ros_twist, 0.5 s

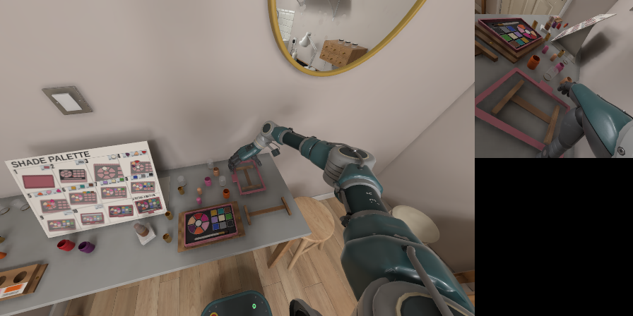R 615 -170 34, 1 3 -100, -2 100 3, 96, tips 15 -27 114, 21 120 115, 4 121 116, -12 122 113, -28 116 93. Base. Camera 133 -22 628, 68 -15 -72, -22 -98 0

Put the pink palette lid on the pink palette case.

twist: {linear: {x: 0.000, y: -0.001, z: -0.021}, angular: {x: 0.00, y: 0.00, z: 0.00}}
gripper: {position: 0.096}
thumb: {thumb_x: 0.000, thumb_y: 0.000, thumb_z: 0.000}
index: {index_x: 0.000, index_y: 0.000, index_z: 0.000}
middle: {middle_x: 0.000, middle_y: 0.000, middle_z: 0.000}
ring: {ring_x: 0.000, ring_y: 0.000, ring_z: 0.000}
little: {little_x: 0.000, little_y: 0.000, little_z: 0.000}
cmd_vel: {linear: {x: 0.000, y: 0.000}, angular: {z: 0.000}}
